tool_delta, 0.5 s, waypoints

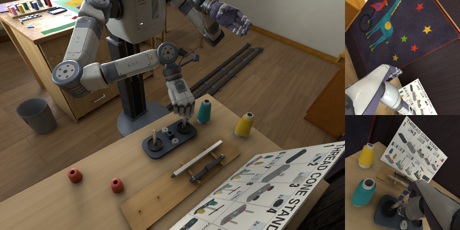R 57 505 482, 4 100 -7, 45 -7 -89, 6, tips 12 32 124, 19 62 126, 7 45 69, -9 41 62, -21 40 56. L 225 253 708, -4 2 -100, -97 -22 4, 96, tips 15 12 123, 21 -106 124, 4 -106 125, -13 -107 122, -28 -104 102. Base. Camera 601, 2 73 69, 100 -2 0

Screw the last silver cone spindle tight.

R500500500500500500494t500516498i502484497m500500499r500500500l500500500 B500500500
